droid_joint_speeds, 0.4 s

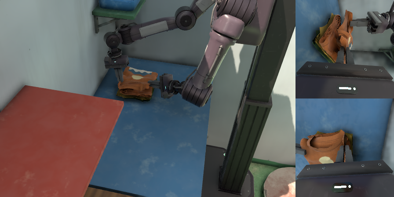R joints 37 -14 -4 37 -23 -86 -57, 544 -14 94, -21 13 -97, 98 6 -21, 4. L joints 17 18 -104 74 67 -16 121, 390 -26 90, 90 -35 -27, 18 -25 95, 5. Torso joints 878. Base. Camera 136 1156 987, 17 -75 -64, -97 -24 2

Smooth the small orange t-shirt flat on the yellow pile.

[0.06, 0.00, -0.04, -0.15, 0.05, 0.09, -0.02, 1.00, -0.04, -0.04, 0.04, -0.09, -0.03, 0.03, 0.11, 0.94, 0.000, 0.000, 0.000, 0.000]
